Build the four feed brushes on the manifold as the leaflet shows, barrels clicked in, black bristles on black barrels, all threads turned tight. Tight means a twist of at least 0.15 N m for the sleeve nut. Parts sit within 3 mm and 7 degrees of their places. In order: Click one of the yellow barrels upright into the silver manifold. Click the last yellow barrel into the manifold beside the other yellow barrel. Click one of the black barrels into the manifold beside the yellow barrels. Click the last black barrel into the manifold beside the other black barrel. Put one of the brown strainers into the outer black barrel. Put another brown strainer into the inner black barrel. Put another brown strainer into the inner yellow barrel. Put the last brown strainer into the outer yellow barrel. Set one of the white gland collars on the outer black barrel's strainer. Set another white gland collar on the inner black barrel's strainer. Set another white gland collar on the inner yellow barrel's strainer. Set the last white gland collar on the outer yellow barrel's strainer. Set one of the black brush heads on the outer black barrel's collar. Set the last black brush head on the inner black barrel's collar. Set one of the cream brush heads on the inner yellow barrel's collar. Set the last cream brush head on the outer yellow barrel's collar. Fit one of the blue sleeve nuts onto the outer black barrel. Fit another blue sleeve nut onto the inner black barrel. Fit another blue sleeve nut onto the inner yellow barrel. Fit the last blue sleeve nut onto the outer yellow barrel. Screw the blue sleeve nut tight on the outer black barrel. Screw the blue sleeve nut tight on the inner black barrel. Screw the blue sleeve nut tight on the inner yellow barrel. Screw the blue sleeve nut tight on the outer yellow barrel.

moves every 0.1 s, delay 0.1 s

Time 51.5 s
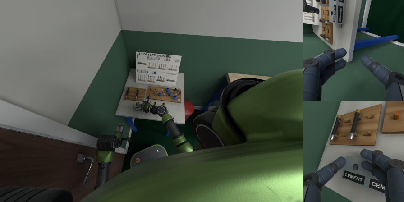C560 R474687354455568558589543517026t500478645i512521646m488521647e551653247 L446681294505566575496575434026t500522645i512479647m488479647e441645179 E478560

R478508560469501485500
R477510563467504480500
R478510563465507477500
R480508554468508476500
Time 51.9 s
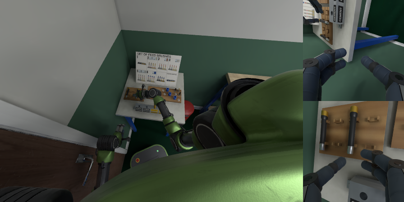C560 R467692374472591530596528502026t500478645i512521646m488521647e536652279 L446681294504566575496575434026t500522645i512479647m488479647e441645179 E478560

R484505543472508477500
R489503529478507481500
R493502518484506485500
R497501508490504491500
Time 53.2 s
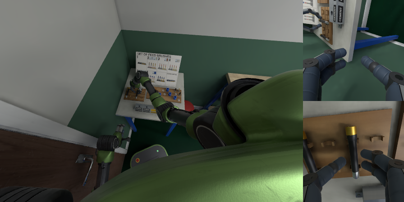C560 R463698386500600500599500488026t500478645i512521646m488521647e520638308 L446681293505566575496575434026t500522645i512479647m488479647e441645178 E478560

R501513499
hold
hold
R500500499
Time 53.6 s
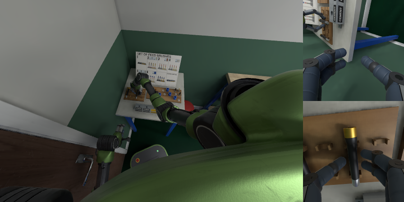C560 R463702386500600500599500488026t500478645i512521646m488521647e520638308 L446681293505566575496575434026t500522645i512479647m488479647e441645178 E478560

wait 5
R501498499
hold
hold
hold
Rt500504500i500496500m500495500
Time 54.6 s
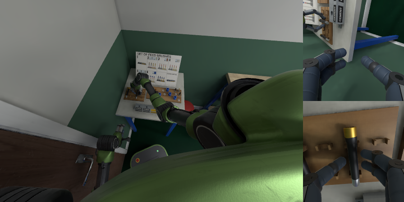C560 R463702386500600500599500488026t500478645i512521646m488521647e520638308 L446681293505566575496575434026t500522645i512479647m488479647e441645178 E478560

Ri500495500
Rt500504500m500494500
Rt500504500i500495500m500494500
Rt500504500i500495500m500494500
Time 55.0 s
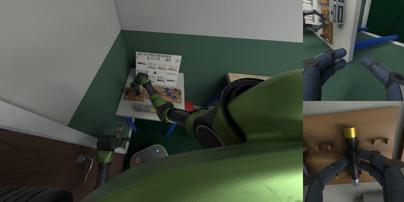C560 R463702386500600500599500488015t500483645i512516647m488515647e520638308 L446681293505566575496575434026t500522645i512479647m488479647e441645178 E478560

Rt500504500i500495500m500499499
Rt500501500i500499500m500498499
Rt500513494i500491496m500489495
Rt500524487i500481491m500479491
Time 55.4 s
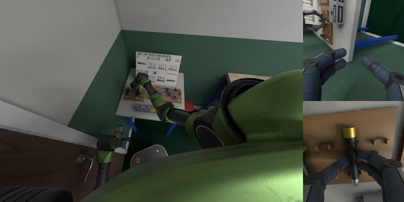C560 R463702386500600500599500488012t500485645i512514647m488514647e520638308 L446681293505566575496575434026t500522645i512479647m488479647e441645178 E478560

Rt500532480i500475486m500473486
R500498499t500530482i500475487
R500490499t500529483
R500481498502498499500m500473486
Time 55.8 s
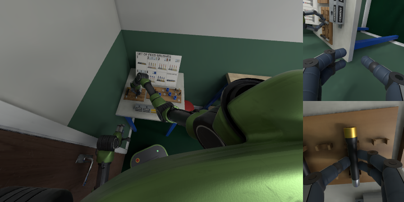C560 R463701386500600500599500488009t500487644i512513646m488513646e520638307 L446681293505566575496575434026t500522645i512479647m488479647e441645178 E478560

R501478497508491495500
R502480495514482489500
R503483493520474484500
R504485490523470480500
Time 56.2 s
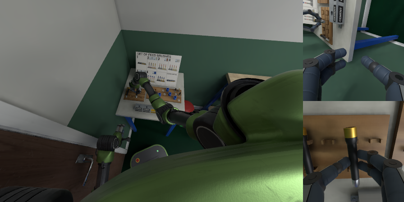C560 R463695385508599513600491503009t500487644i512513646m488513646e520640303 L446681293505566575496575434026t500522645i512479647m488479647e441645178 E478560

R505486488525467478500
R506486487525466477500
R507486486524466476500
R508486486523466476500
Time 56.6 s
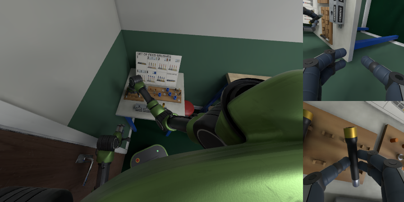C560 R465690382521586546586462533009t500487644i512513646m488513646e521645294 L446681294505566575496575434026t500522645i512479647m488479647e441645178 E478560

R509487485523466475500
R510487485522466474500
R511487484521466473500
R511486484520466472500
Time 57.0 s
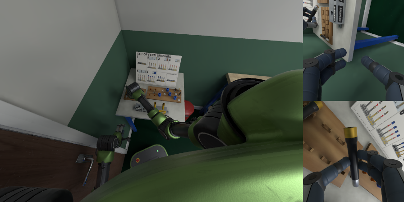C560 R468686378519565574555431547009t500487644i512513646m488513646e525650283 L446681294505566575496575434026t500522645i512479647m488479647e441645179 E478560

R511486484519466471500
R512486484518466470500
R512486484516467469500
R512486484516467468500
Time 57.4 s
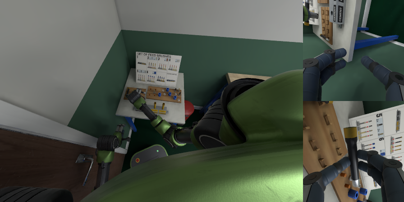C560 R472681374505543590509410543009t500487644i512513646m488513646e533653273 L446681294505566575496575434026t500522645i512479647m488479647e441645179 E478560

R511487484515468467500
R511487484514469466500t500528484i500474486
R511487484513470465500
R511487484513471464500
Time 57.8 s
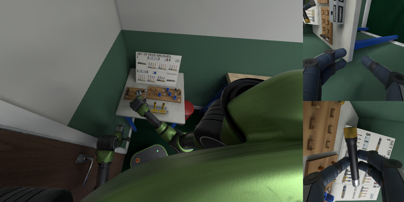C560 R475676369485530594462410523009t500487644i512513646m488513646e541654264 L446681294505566575496575434026t500522645i512479647m488479647e441645179 E478560

R510487484513472463500
R510488484512473462500
R510489485512474462500
R510490485511475461500
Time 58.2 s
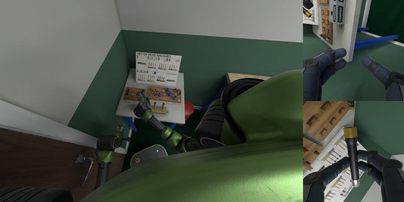C560 R477672364467527590426433493009t500487644i512513646m488513646e549654258 L446681294505566575496575434026t500522645i512479647m488479647e441645179 E478560

R509491485511475460500
R508491485512476459500
R508493485512478459500
R507494485512479459500
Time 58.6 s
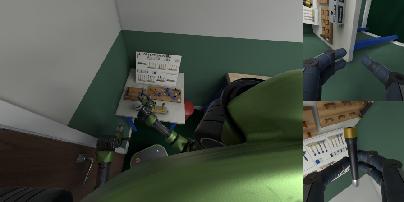C560 R480669359457534583410475464009t500487644i512513646m488513646e555653253 L446681294505566575496575434026t500522645i512479647m488479647e441645179 E478560

R507495486512480458500
R506496487512480458500
R506498488513481457500
R505499489512483459500
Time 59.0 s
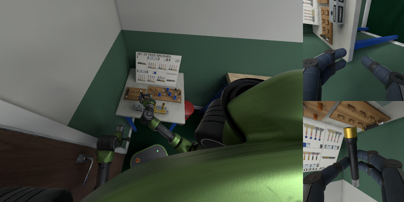C560 R482668355457544579421523444009t500487644i512513646m488513646e560652249 L446681294505566575496575434026t500522645i512479647m488479647e441645179 E478560

R503500492509488471500
hold
hold
R501499499501499498500
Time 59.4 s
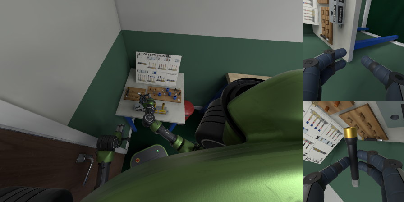C560 R482668353461549578436546439009t500487644i512513646m488513646e563651248 L446681294505566575496575434026t500522645i512479647m488479647e441645179 E478560

hold
hold
R500500500
R501500498503497493500
R502501496506493480500
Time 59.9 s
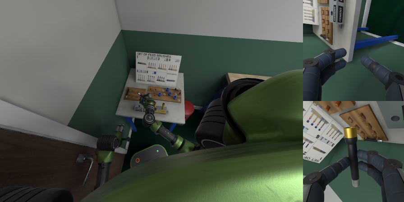C560 R482668353461549578437547439009t500487644i512513646m488513646e563651248 L446681294505566575496575434026t500522645i512479647m488479647e441645179 E478560

R503503493510488468500
R503504492512486460500
R503504492514486457500
R503505492515486456500
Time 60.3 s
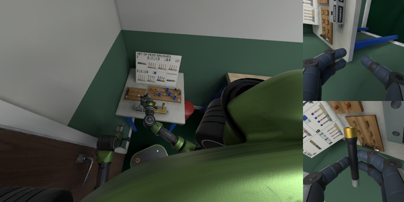C560 R483669351469553579466571439009t500487644i512513646m488513646e565651247 L446681294505566575496575434026t500522645i512479647m488479647e441645179 E478560

R503506492515487456500
R503507492515487456500
R502508493515488456500
R502509493516489456500
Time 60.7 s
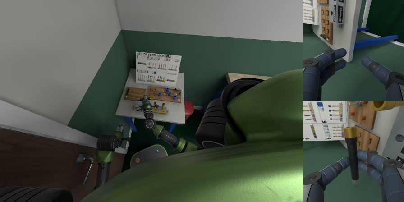C560 R485672349484551584515586451009t500487644i512513646m488513646e568650246 L446681294505566575496575434026t500522645i512479647m488479647e441645179 E478560

R502509493517489456500
R503510493517490456500
R503510493517490457500t500527485i500473485
R503511494517491457500
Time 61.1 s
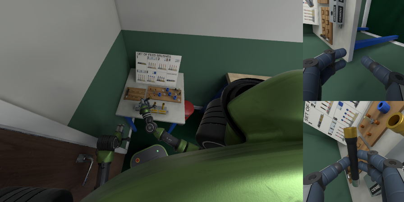C560 R486675347496539592561574471009t500487644i512513646m488513646e570649245 L446681294505566575496575434026t500522645i512479647m488479647e441645179 E478560

R503512495518491457500
R503512495519492457500
R503512496518493459500
R503511497516494463500
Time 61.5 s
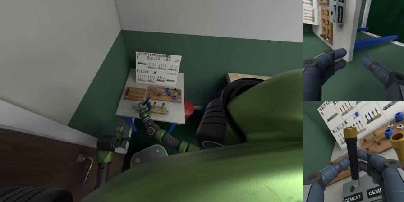C560 R487678346502519598591539490009t500487644i512513646m488513646e571649244 L446681294505566575496575434026t500522645i512479647m488479647e441645179 E478560

R503510498514495469500
R502508498511496475500
R502506499508498483500
hold
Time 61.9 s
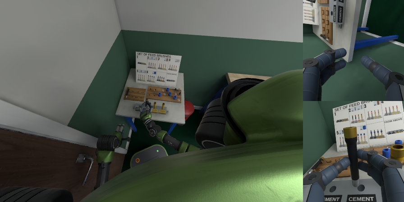C560 R488681345501503600600506499009t500487644i512513646m488513646e570649243 L446681294505566575496575434026t500522645i512479647m488479647e441645179 E478560

R500501500502500496500
R500500500
hold
hold
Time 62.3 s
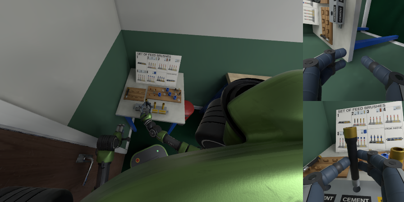C560 R488681345501500600600500499009t500487644i512513646m488513646e570649243 L446681294505566575496575434026t500522645i512479647m488479647e441645179 E478560

hold
R500505500
R500511500
R500515500
R500515500
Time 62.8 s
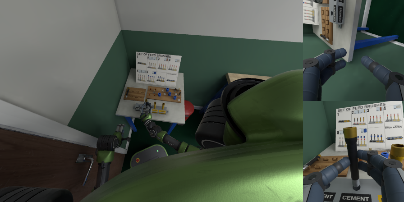C560 R488684345501500600600501499009t500487644i512513646m488513646e569649244 L446681294505566575496575434026t500522645i512479647m488479647e441645179 E478560

R500510500
R500506500
hold
hold
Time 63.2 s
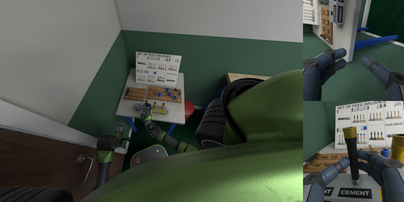C560 R488687345501500600600501499009t500487644i512513646m488513646e568649245 L446681294505566575496575434026t500522645i512479647m488479647e441645179 E478560

hold
R500505499
R500509499
R500514500
R500516500
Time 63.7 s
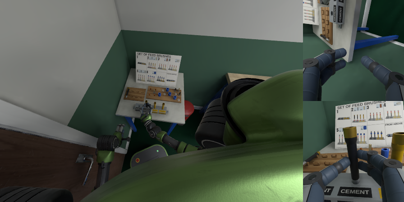C560 R488688345501500600600501499009t500487644i512513646m488513646e568650245 L446681294505566575496575434026t500522645i512479647m488479647e440645179 E478560

R500515500
R501516499
R501513499t500529483i500476488
R500505500
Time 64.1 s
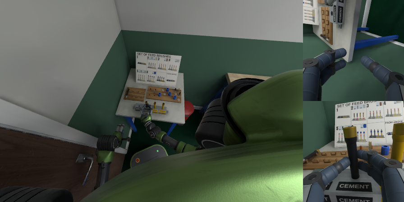C560 R487691346501499600600501499009t500487644i512513646m488513646e566650247 L446681294505566575496575434026t500522645i512479647m488479647e440645180 E478560

R501503500
R501501500
R501499500
R500497500
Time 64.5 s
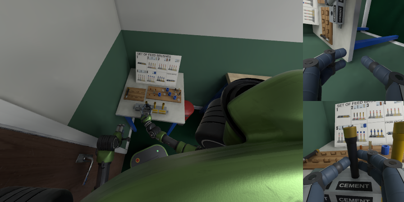C560 R488691346501500600600501499009t500487644i512513646m488513646e567650246 L446681294505566575496575434026t500522645i512479647m488479647e441645179 E478560

R500496500
hold
R500497499
R500497499
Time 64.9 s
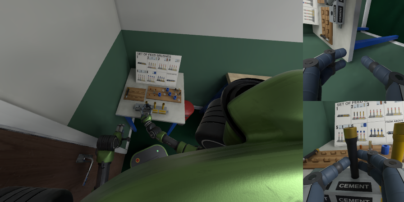C560 R488690345501501600600500499009t500487644i512513646m488513646e567650245 L446681294505566575496575434026t500522645i512479647m488479647e441645179 E478560

hold
hold
R500497499501499500500t500516493i500487495m500486495
Rt500499500i500499500m500499500
Rt500498500i500501500m500501500
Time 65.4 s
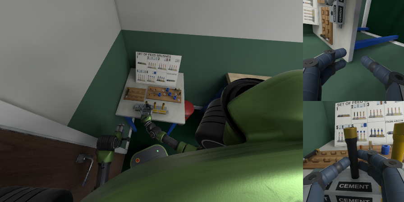C560 R488690345500500600600500500011t500486644i512514646m488514647e567650245 L446681294505566575496575434026t500522645i512479647m488479647e441645179 E478560

R500498499500500500500t500498500i500502500m500502500
Rt500497499i500503499m500503499
R500501498t500495500i500505499m500506499
R500501492t500495501i500505500m500505500
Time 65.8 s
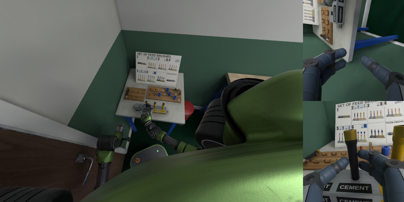C560 R488690345500500600600501500018t500482644i512517646m488517646e567650245 L446681294505566575496575434026t500522645i512479647m488479647e441645179 E478560

R500500483
R500499472498501503500
R499497466495501508500
R496495474489503519500
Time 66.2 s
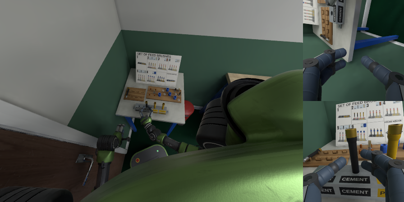C560 R487689338501502600600504499025t500479645i512520646m488521647e572649247 L446681294505566575496575434026t500522645i512479647m488479647e441645179 E478560

R492492486483504529500
R488489497479505537500
R484486503477506541500
R483485507477507542500
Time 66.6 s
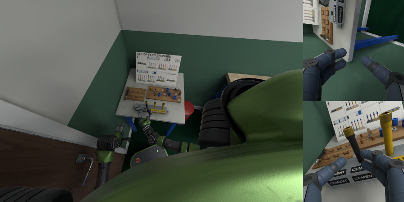C560 R484687335501524597592538490025t500479645i512520646m488521647e574648250 L446681294505566575496575434026t500522645i512479647m488479647e440645179 E478560

R482484510478508543500
R483483513479509543500
R484482515480509543500
R485482517481510543500
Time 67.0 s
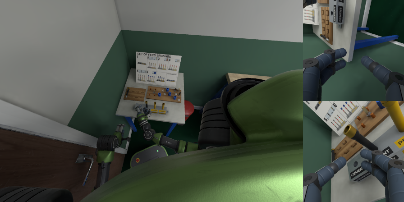C560 R478682339492546588562572468025t500479645i512520646m488521647e570650250 L446681294505566575496575434026t500522645i512479647m488479647e441645179 E478560

R487483517482511544500
R488483517482512544500
R489483516482512544500
R490484515482512543500
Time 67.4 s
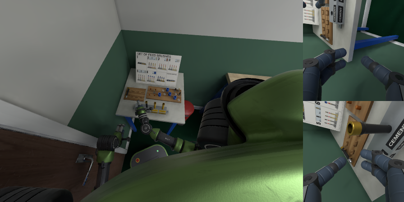C560 R474677344477557579517582446025t500479645i512520646m488521647e565651250 L446681294505566575496575434026t500522645i512479647m488479647e441645179 E478560

R490484514483513543500
R491485513483513543500
R491486513483513544500
R491487513484513544500
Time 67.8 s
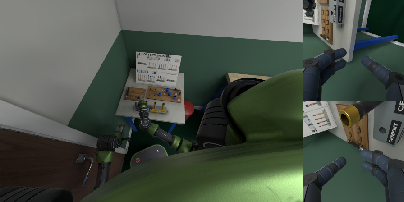C560 R470672349459556572470566432025t500479645i512520646m488521647e561652251 L446681294505566575496575434026t500522645i512479647m488479647e441645179 E478560

R491487513484514544500
R490487512484515543500
R490488512484515543500
R489490512484515543500
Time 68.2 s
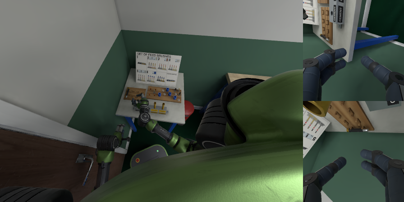C560 R466668353445545571434529431025t500479645i512520646m488521647e557653253 L446681294505566575496575434026t500522645i512479647m488479647e441645179 E478560

R488491513484516543500
R487493513484516543500
R486493514484517543500
R487495513484518542500
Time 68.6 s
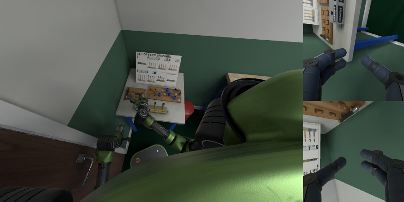C560 R462665357440529574420480443025t500479645i512520646m488521647e552654256 L446681294505566575496575434026t500522645i512479647m488479647e441645179 E478560

R487497513484519542500
R487499512483519541500
R487501512483520541500
R488503512482521540500
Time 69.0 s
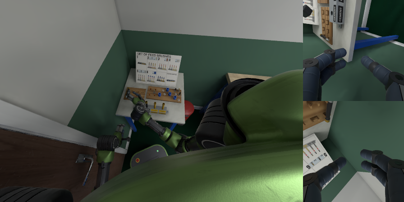C560 R458664362446516583431435468025t500479645i512520646m488521647e545654261 L446681294505566575496575434026t500522645i512479647m488479647e441645179 E478560

R489505512481522539500
R490508512481523538500
R490509512481523535500
R493507508486516525500
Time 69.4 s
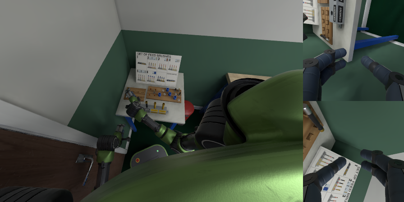C560 R454667366462514592462407499025t500479645i512520646m488521647e538654266 L446681294505566575496575434026t500522645i512479647m488479647e441645179 E478560

R497504504492509514500
hold
hold
hold
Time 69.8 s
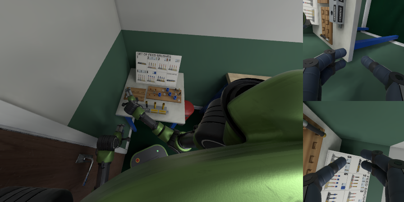C560 R453668367468517593474404508025t500479645i512520646m488521647e536654267 L446681294505566575496575434026t500522645i512479647m488479647e441645179 E478560

hold
R497504504492508511500
R493509509485516522500
R490513514479523530500
